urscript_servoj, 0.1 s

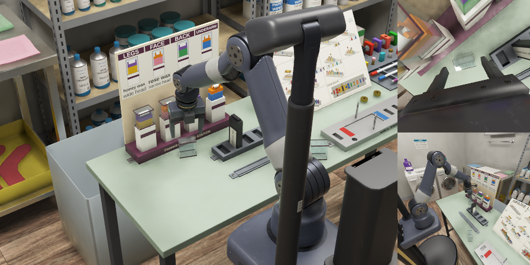R joints -4 40 83 -6 48 29, 572 20 96, 16 -6 -99, -36 -93 0, 80. Torso joints 510. Base. Camera -764 875 1245, 67 -45 -59, -57 -82 -2
servoj([-0.0701, 0.6962, 1.4475, -0.0998, 0.8428, 0.5032])
rq_move(68)
set_torso([0.510])
set_base([0.000, 0.000, 0.0000])

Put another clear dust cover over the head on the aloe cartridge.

servoj([-0.0700, 0.7111, 1.4503, -0.1027, 0.8266, 0.5122])
set_base([0.000, 0.000, -0.0002])
